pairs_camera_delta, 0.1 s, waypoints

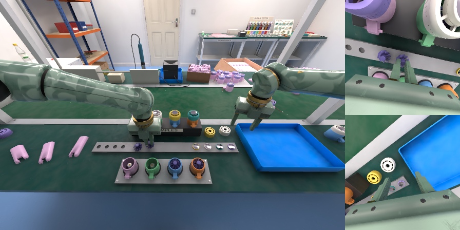R 298 44 493, 0 75 66, 94 23 -25, 66. L -98 112 484, 0 74 67, 100 0 -1, 12. Base. Head 0 42. Camera 456, 0 -74 -67

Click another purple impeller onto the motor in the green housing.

R: position x=+0 y=+0 z=-1 rotation rx=-0.2 ry=+0.5 rz=+0.0 | L: position x=+10 y=+11 z=-71 rotation rx=-0.1 ry=+0.4 rz=+0.2 grip=-12 | base forward=+0 left=+0 turn_left=+0.0 | head pan=+0.9 tilt=-0.1
